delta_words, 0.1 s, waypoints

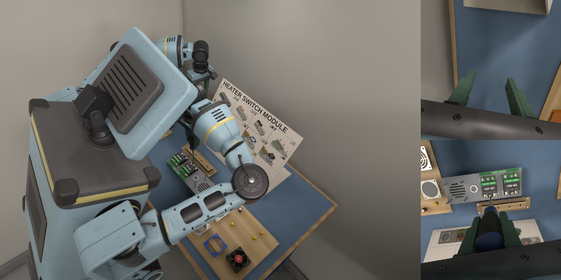R -34 763 639, 0 100 1, -71 -1 70, 29. L -15 847 1014, 1 100 0, -85 1 -52, 51. Base. Camera 973, 3 76 64, 100 -4 0

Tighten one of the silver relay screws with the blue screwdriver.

R down 4 away 1 ccw 10 close 29 L near 1 tipaway 0 B500501500
